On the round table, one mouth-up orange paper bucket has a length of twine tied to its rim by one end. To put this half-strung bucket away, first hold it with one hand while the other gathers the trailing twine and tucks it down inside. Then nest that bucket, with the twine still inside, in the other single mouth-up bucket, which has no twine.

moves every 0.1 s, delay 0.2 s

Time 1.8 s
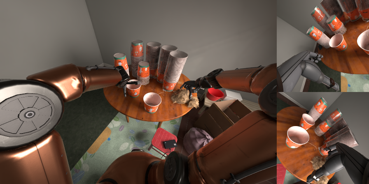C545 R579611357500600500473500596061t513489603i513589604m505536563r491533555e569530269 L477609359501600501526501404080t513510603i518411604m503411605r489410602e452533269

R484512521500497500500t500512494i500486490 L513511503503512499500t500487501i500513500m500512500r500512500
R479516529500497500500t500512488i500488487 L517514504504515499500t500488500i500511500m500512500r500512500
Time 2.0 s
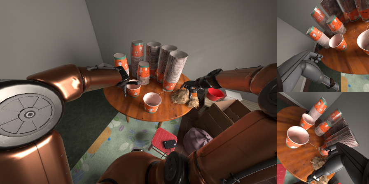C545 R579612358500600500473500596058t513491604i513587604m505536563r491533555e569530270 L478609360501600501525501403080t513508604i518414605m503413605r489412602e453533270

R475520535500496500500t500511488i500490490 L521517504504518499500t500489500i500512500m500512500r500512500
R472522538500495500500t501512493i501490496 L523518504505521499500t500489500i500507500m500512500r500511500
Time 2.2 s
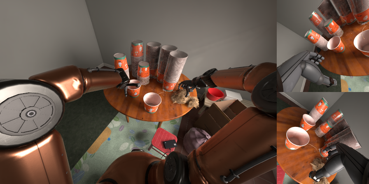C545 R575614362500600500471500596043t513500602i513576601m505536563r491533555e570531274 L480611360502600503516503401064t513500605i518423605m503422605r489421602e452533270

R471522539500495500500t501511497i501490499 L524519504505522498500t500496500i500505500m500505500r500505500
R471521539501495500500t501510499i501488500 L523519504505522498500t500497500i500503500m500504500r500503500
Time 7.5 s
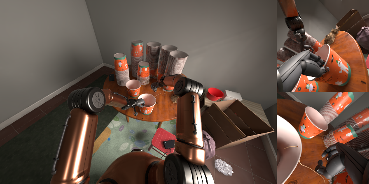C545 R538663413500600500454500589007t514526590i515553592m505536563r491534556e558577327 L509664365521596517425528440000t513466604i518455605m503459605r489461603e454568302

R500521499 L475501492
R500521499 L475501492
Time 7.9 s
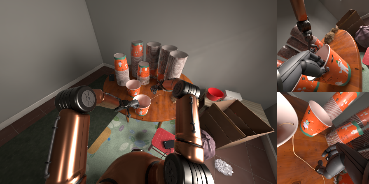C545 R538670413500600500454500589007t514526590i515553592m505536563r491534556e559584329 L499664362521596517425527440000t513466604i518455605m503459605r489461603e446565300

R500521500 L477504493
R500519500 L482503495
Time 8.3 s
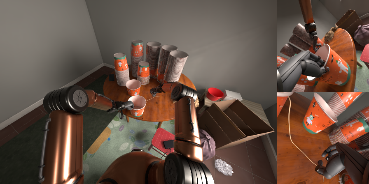C545 R538680413500600500454500589007t514526590i515553592m505536563r491534556e559591330 L486664359521596517425528440000t513466604i518455605m503459605r489461603e440564299

L498501499
hold
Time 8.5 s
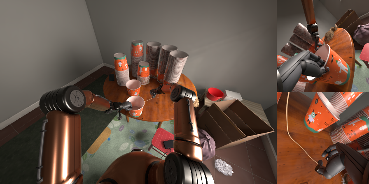C545 R538684413500600500453500589007t514526590i515553592m505536563r491534556e559593330 L483664358521596517425527440000t513466604i518455605m503459605r489461603e439564298

hold
hold
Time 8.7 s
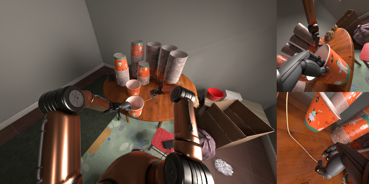C545 R538685413500600500454500589007t514526590i515553592m505536563r491534556e559594330 L483664358521596517425527440000t513466604i518455605m503459605r489461602e438564298

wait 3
R497506501500499500500 Lm500501500
R494512502500498500500
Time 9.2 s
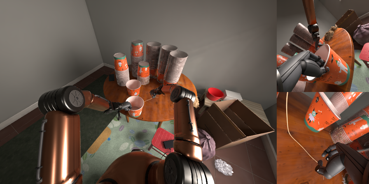C545 R538685413500600500454500589007t514526590i515553592m505536563r491534556e559594330 L483664358521596517425527440000t513466604i518455605m503459605r489461602e438564298

R491518502500497500500
R490521503500497500500
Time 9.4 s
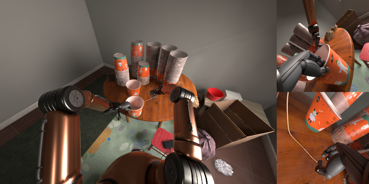C545 R537686413500600500453500588007t514526590i515553592m505536563r491534556e559595331 L483664358521596517425527440000t513466604i518455605m503459605r489461602e438564298

R493521502
R496518501501499500500
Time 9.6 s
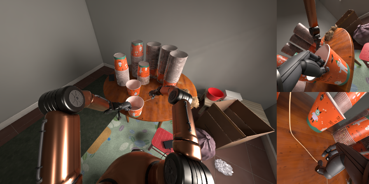C545 R535690413500600500451500587007t514526590i515553592m505536563r491534556e557599331 L483664358521596517425527440000t513466604i518455605m503459605r489461602e438564298

R499515501
R499513500
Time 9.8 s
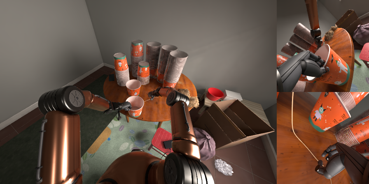C545 R534694414500600500450500586007t514526590i515553592m505536563r491534556e556604332 L483664358521596517425527440000t513466604i518455605m503459605r489461602e438564298

R500510500
R500508500
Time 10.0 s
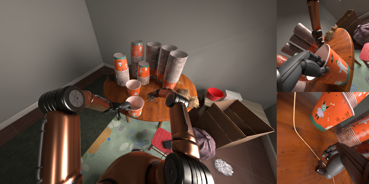C545 R533697414500600500450500586007t514526590i515553592m505536563r491534556e555607332 L483664358521596517425527440000t513466604i518455605m503459605r489461602e438564298

R500507500
R500506500
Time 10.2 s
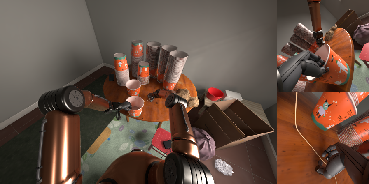C545 R533699414500600500449500586007t514526590i515553592m505536563r491534556e555610332 L483664358521596517425527440000t513466604i518455605m503459605r489461602e438564298

R501504500
hold
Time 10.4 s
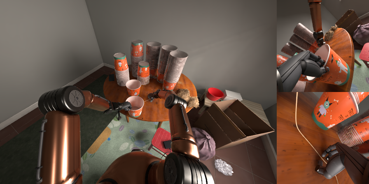C545 R533700414500600500449500586007t514526590i515553591m505536563r491534556e555611331 L483664358521596517425527440000t513466604i518455605m503459605r489461602e438564298

Ri499501501
Lt499493498
Ri499502501
Rt500505500i500496501
R500505500
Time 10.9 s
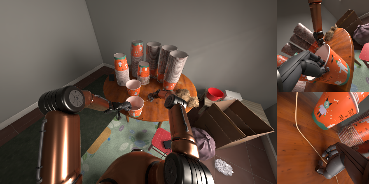C545 R533700415500600501449500586006t514526590i515552591m505536563r491534556e555612332 L483664358521596517425527440000t513466604i518455605m503459605r489461602e438564298

hold
R501505498i500496501
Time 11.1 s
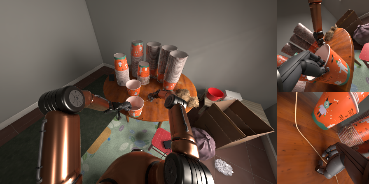C545 R533700415500600501450499586004t514528590i515551591m505536562r491534556e555612332 L483664358521596517425527440000t513466604i518455605m503459605r489461602e438564298

Rt500502501i500496501
Ri500496501
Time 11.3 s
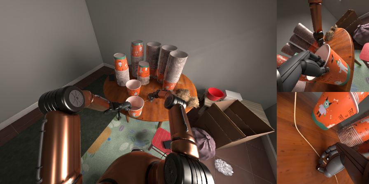C545 R533700415500600501450499586000t514530590i515549591m505536562r491534556e554612332 L483664358521596517425527440000t513466604i518455605m503459605r489461602e438564298

Rt500503500i500496500
Rt500504500i500496500
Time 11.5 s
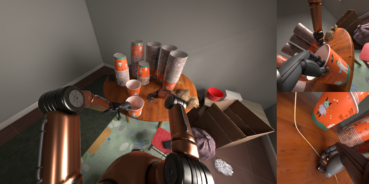C545 R533700415500600501450499586000t514531590i516547591m505536562r491534556e555612332 L483664358521596517425527440000t513466604i518455605m503459605r489461602e438564298

hold
Rt500504500
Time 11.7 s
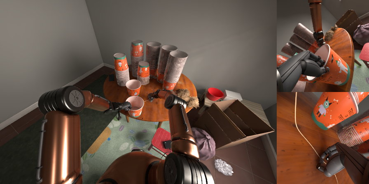C545 R533700415500600501450499586000t514532590i516544591m505536562r491534556e555612332 L483664358521596517425527440000t513466604i518455605m503459605r489461602e438564298

Rt500500499i500499500
Rt501503498i501497499m500500498r500500498
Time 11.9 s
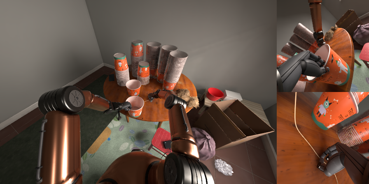C545 R533700415500600501450499586000t514534590i516544591m505536562r491534556e555612332 L483664358521596517425527440000t513466604i518455605m503459605r489461602e438564298

Ri501496498m500500497
Rr500500497
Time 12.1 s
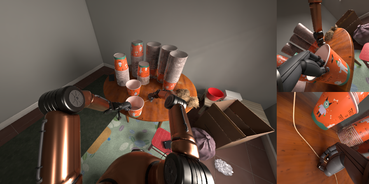C545 R533700415500600501450499586000t514534590i516544591m505536562r491534556e555612332 L483664358521596517425527440000t513466604i518455605m503459605r489461602e438564298

Rm500500497
Rr500500498
Rm500500497r500500498
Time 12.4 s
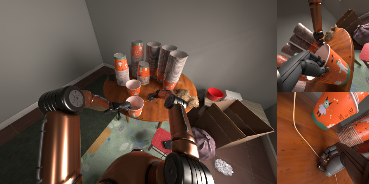C545 R533700415500600501450499586000t515534590i516543591m505536560r491534553e555612332 L483664358521596517425527440000t513466604i518455605m503459605r489461602e438564298

Rr500500498
R500502498m500500497r500500498
R500496498r500501498
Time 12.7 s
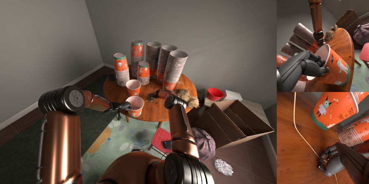C545 R533700415500600501450499586000t515534590i516543591m505536557r491534551e555612332 L483664358521596517425527440000t513466604i518455605m503459605r489461602e438564298

R499487499m500501498
R498477500500499500500r500501499
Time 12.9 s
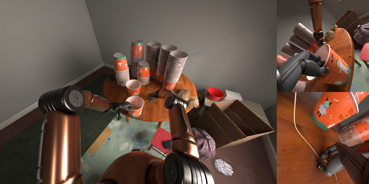C545 R533700414500600500449500586000t515534590i516543591m505537555r491534550e555611331 L483664358521596517425527440000t513466604i518455605m503459605r489461602e438564298

R497469499r500501499
R496462498500498500500
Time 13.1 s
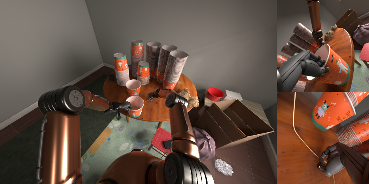C545 R533696414500600500449500586000t515534590i516543591m505537554r491535549e555608332 L483664358521596517425527440000t513466604i518455605m503459605r489461602e438564298

R495456498
R494452498499498500500
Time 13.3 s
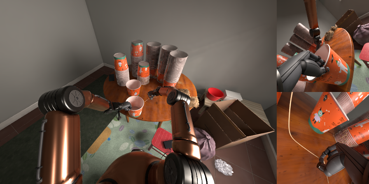C545 R533691414500600500449500586000t515534590i516543591m505537554r491535549e556602332 L483664358521596517425527440000t513466604i518455605m503459605r489461602e438564298

R493450498499497500500
R493450498500497500500
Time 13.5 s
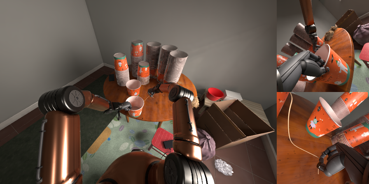C545 R531678414500600500447500585000t515534590i516543591m505537554r491536548e556593331 L483664358521596517425527440000t513466604i518455605m503459605r489461602e438564298

R490451497500497500500
R485453495500496500500
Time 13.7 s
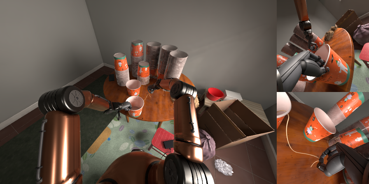C545 R530667413500600500445500584000t515534590i516543591m505537554r491536548e556584329 L483664358521596517425527440000t513466604i518455605m503459605r489461602e438564298

R480455494500495500500
R474458493500495500500
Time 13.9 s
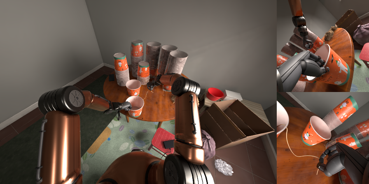C545 R528659413500600500444500583000t515534590i516543591m505537554r491536548e555577327 L483664358521596517425527440000t513466604i518455605m503459605r489461602e438564298

R470460491499494500500
R468462490499493500500
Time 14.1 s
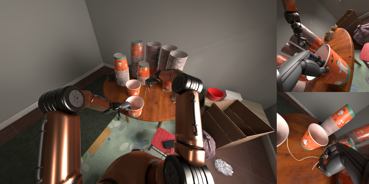C545 R522646411500600501440500580000t515534590i516543591m505537554r491536548e553570325 L483664358521596517425527440000t513466604i518455605m503459605r489461602e438564298

R467464490500492500500
R466464489500492500500
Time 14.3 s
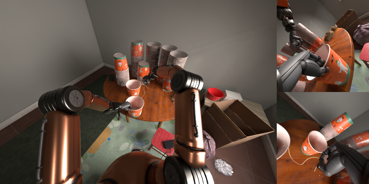C545 R516637409500600500436500577000t515534590i516543591m505537554r491536548e550565323 L483664358521596517425527440000t513466604i518455605m503459605r489461602e438564298

R468467484499490500500
R472474476499487499500
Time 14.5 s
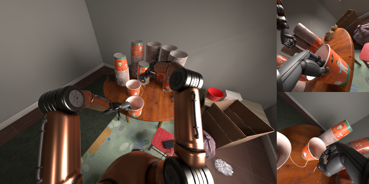C545 R508629407500600500432500573000t515534590i516543591m505537554r491536548e547561321 L483664358521596517425527440000t513466604i518455605m503459605r489461602e438564298

R478483470499485498500
R486493465498484497500
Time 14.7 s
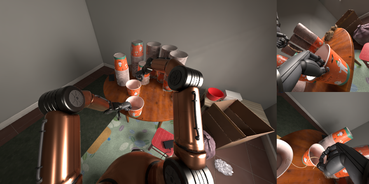C545 R501622403501600499426501567000t515534590i516543591m505537554r491536548e545557319 L483664358521596517425527440000t513466604i518455605m503459605r489461602e438564298

R491500463498483496500
R493502462498483496500
